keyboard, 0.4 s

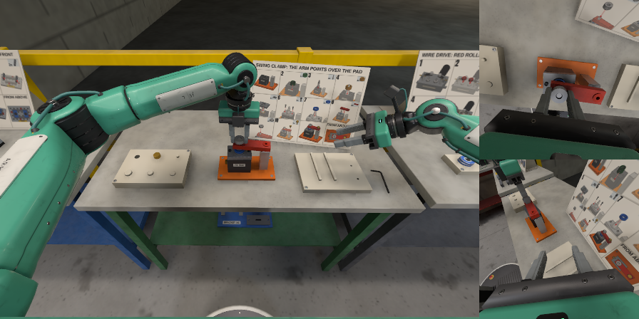R 303 392 469, -74 58 34, 42 0 91, 52. L -1 409 485, 0 100 0, 100 0 -7, 31. Base. Head 0 46. Camera 1373, 0 72 69, 100 0 0

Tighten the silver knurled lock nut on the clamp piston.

L> e43 x31
